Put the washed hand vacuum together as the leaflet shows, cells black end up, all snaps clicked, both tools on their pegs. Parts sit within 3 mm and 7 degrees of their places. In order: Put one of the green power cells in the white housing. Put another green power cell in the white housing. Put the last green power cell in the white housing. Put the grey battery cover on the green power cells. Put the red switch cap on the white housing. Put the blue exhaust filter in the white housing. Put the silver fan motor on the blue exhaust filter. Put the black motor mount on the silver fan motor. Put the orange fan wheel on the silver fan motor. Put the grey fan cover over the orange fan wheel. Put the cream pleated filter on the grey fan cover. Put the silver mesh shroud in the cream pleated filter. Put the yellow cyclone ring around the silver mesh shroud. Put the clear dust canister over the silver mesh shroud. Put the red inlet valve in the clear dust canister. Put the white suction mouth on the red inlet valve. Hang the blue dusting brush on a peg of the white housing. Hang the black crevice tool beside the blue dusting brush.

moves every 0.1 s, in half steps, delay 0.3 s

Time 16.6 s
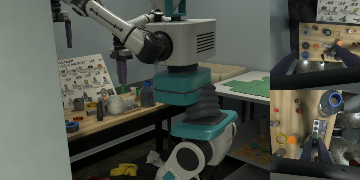C514 R485590621500600500565500424017e537511675 L412538607500600500561500579128e457489549

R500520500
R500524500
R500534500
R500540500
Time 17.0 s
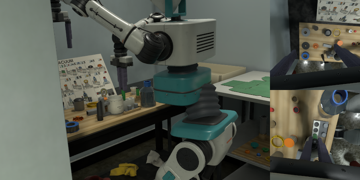C514 R485597621500600500565500424017e535514675 L412538607500600500561500579128e457489549

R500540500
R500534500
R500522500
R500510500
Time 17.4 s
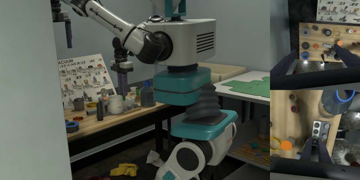C514 R485605621500600500565500424017e534519675 L412538607500600500561500579128e457489549

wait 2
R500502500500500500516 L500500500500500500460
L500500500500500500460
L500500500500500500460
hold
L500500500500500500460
